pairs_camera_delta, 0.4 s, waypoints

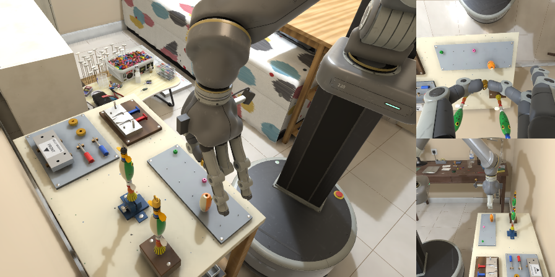R -8 52 600, -9 70 71, 58 62 -54, 7, tips 0 -17 157, 30 102 174, 0 13 159, -30 105 172. Base. Camera 623, 9 -70 -71

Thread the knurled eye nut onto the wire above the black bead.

position x=-43 y=-52 z=-67 rotation rx=-1.2 ry=+8.8 rz=+9.0 grip=-7 thumb thumb_x=+0 thumb_y=+6 thumb_z=-3 index index_x=+0 index_y=-1 index_z=+0 middle middle_x=+0 middle_y=-9 middle_z=-6 ring ring_x=+0 ring_y=-5 ring_z=+2 | base forward=+0 left=+0 turn_left=+0.0
